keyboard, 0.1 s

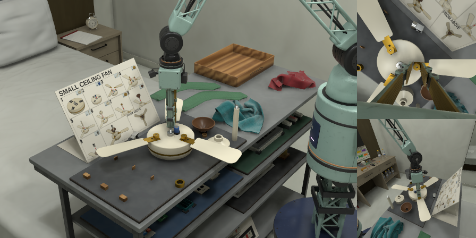R -27 968 1627, 0 100 0, 12 0 99, 33. Base. Camera 1885, 0 51 86, 100 0 0

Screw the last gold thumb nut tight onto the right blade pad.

> q9
